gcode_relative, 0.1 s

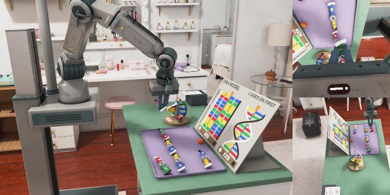R 456 -252 951, -2 30 -95, -100 -7 0, 13. Base. Camera 259 -1268 1319, 12 95 -30, 99 -13 -2

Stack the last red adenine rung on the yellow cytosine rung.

G91 G1 X7.4 Y14.1 Z16.5 A0.2 B0.1 C0.4 S0.0
